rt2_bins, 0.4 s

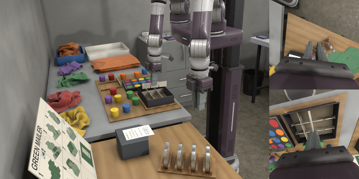R 358 132 108, 8 -1 -100, 0 100 -1, 1. L 315 543 159, 0 1 -100, -20 98 1, 16. Base. Camera 746 1337 634, -21 -89 -40, -96 26 -8

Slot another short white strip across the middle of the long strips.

0 129 127 114 128 128 128 254 128 128 128 128 128 128 211 128 128 128
